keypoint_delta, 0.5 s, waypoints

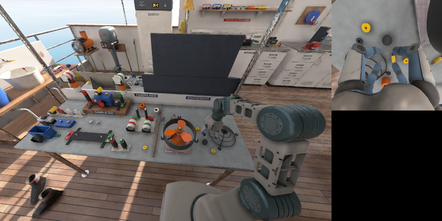R 300 648 431, 0 100 0, -27 0 96, 49, tips 0 -34 157, 34 0 157, 0 34 158, -34 0 158. Base. Head 9 45. Camera 735, 0 71 71, 100 0 0

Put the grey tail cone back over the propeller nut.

R482513468502500495499500504i500500500m500500499r500500499 B500500500
